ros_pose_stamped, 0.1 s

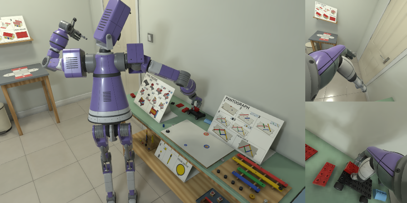R 208 -672 43, -1 -1 -100, 48 -88 0, 25, tips 15 27 124, 24 67 125, 6 67 125, -10 43 56. L 530 228 581, 41 -64 -65, -81 -58 6, 96, tips 15 12 123, 21 -106 124, 4 -106 125, -13 -107 122. Base. Camera -1324 -158 981, 87 -9 -48, -10 -99 -1
right_pose: {position: {x: 0.2082, y: -0.6719, z: 0.0427}, orientation: {x: 0.969, y: 0.248, z: -0.004, w: 0.003}}
right_gripper: {position: 0.0250}
right_thumb: {thumb_x: 0.0149, thumb_y: 0.0267, thumb_z: 0.1242}
right_index: {index_x: 0.0237, index_y: 0.0670, index_z: 0.1246}
right_middle: {middle_x: 0.0056, middle_y: 0.0666, middle_z: 0.1245}
right_ring: {ring_x: -0.0101, ring_y: 0.0428, ring_z: 0.0560}
left_pose: {position: {x: 0.5299, y: 0.2278, z: 0.5813}, orientation: {x: 0.814, y: -0.403, z: 0.360, w: 0.214}}
left_gripper: {position: 0.0960}
left_thumb: {thumb_x: 0.0151, thumb_y: 0.0120, thumb_z: 0.1231}
left_index: {index_x: 0.0211, index_y: -0.1056, index_z: 0.1242}
left_middle: {middle_x: 0.0040, middle_y: -0.1062, middle_z: 0.1253}
left_ring: {ring_x: -0.0126, ring_y: -0.1069, ring_z: 0.1215}
base: {forward: 0.0000, left: 0.0000, turn_left: 0.000}

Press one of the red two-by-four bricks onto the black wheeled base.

right_pose: {position: {x: 0.2048, y: -0.6704, z: 0.0297}, orientation: {x: 0.969, y: 0.248, z: -0.005, w: 0.000}}
right_gripper: {position: 0.0100}
right_thumb: {thumb_x: 0.0189, thumb_y: 0.0696, thumb_z: 0.1033}
right_index: {index_x: 0.0216, index_y: 0.0467, index_z: 0.1171}
right_middle: {middle_x: 0.0051, middle_y: 0.0471, middle_z: 0.1162}
right_ring: {ring_x: -0.0101, ring_y: 0.0428, ring_z: 0.0559}
left_pose: {position: {x: 0.5305, y: 0.2262, z: 0.5812}, orientation: {x: 0.814, y: -0.403, z: 0.359, w: 0.214}}
base: {forward: -0.0002, left: -0.0002, turn_left: 0.000}
